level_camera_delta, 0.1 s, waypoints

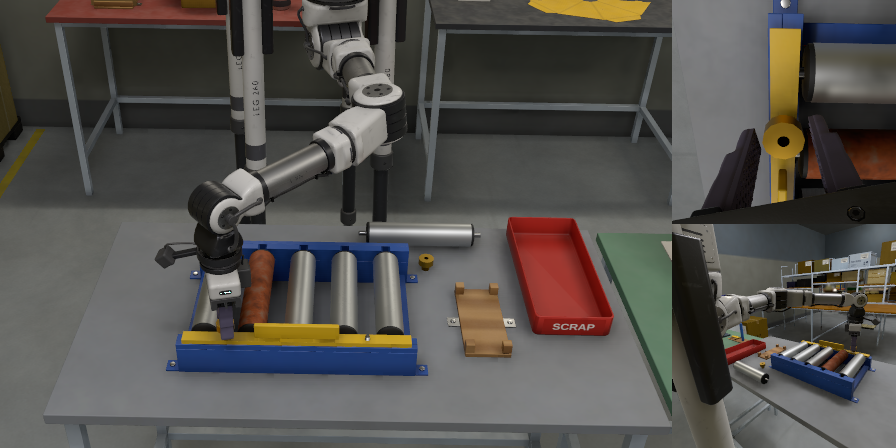R -170 888 1019, 0 100 0, -23 0 97, 39. Base. Camera 989, 1 56 83, 100 -1 0

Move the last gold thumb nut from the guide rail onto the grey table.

R500500500500561499461 B500500500
